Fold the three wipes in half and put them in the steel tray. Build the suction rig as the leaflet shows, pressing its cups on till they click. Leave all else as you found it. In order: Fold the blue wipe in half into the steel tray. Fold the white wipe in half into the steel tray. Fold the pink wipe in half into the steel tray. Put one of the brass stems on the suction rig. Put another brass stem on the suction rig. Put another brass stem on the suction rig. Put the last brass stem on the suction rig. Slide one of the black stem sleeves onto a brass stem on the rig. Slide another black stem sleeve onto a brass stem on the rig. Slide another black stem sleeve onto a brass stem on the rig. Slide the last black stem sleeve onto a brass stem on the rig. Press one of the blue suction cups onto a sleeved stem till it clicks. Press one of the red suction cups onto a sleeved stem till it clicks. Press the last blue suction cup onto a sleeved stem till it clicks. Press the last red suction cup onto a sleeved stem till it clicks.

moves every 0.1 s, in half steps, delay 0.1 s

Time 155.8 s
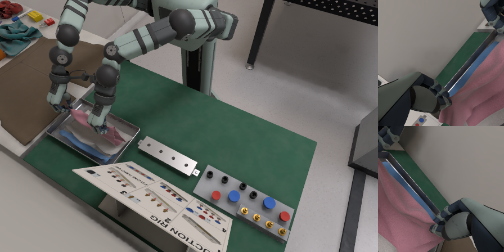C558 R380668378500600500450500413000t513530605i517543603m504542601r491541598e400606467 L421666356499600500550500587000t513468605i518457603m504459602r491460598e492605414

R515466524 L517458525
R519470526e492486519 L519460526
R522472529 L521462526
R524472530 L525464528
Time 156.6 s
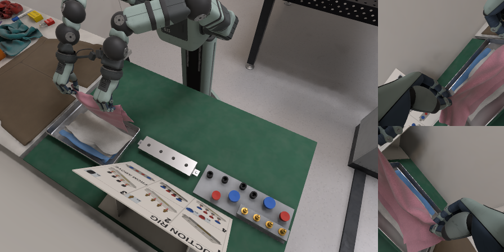C558 R389656390500600500450500413000t513530605i517543603m504542601r491541598e398595478 L430650368499600500549500587000t513468605i518457603m504459602r491460598e504591417

R533492534 L534488532
R533496534503500499500 L533494534501502498500
R535498535 L535500535504502498500
R535498535504500498500 L536500533504500498500
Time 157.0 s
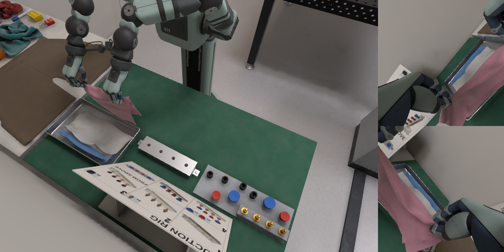C558 R396655397501600501450501413000t513530605i517543603m504542601r491541598e398592483 L437649375500600501550499587000t513468605i518457603m504459602r491460598e512586418

R536500536507500497500 L537500534505500496500
R536500536507500497500 L537500534507500497500
R536502536508500495500 L536500536507500497500
R536500536508500495500 L536502536508500495500
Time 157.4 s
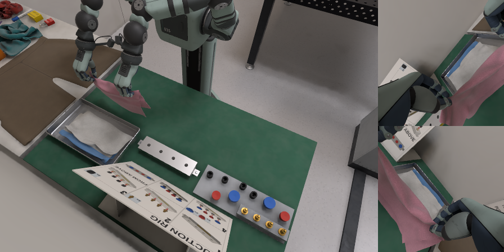C558 R403655404502600504450505413000t513530605i517543603m504542601r491541598e398589487 L444649382502600504550495586000t513468605i518457603m504459602r491460598e520583419

R535502537508500495500 L536502536509500494500
R534502539508500495500e498498506 L536502536509500494500
R532502538508500495500 L534500536508500495500
R531502537509500497500 L531502537508500495500
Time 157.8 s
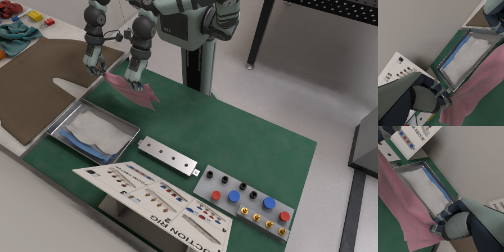C558 R412656413507599510451512414000t513530605i517543603m504542601r491541598e399587490 L453650390506599511550488586000t513468605i518457603m504459602r491460598e526581420

R531504537509500497500 L532504538508500495500
R531506537508500495500 L531506537508500495500
R530508539508500495500 L531508537508500495500
R529510540508500495500 L530510539508500495500e518504495
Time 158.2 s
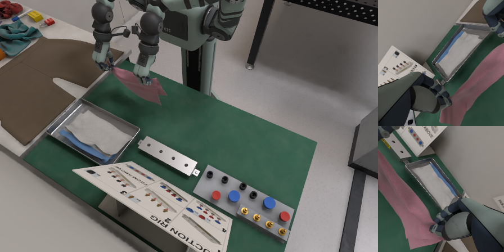C558 R418657420510598516451519415000t513530605i517543603m504542601r491541598e399586492 L459651398509598517549481585000t513468605i518457603m504459602r491460598e531580421

R530512539508500495500 L528514537508500495500
R526514536508500495500 L528516537509500494500
R523514534508500495500 L525514535508500495500
R521514530508500495500 L521514530508500495500
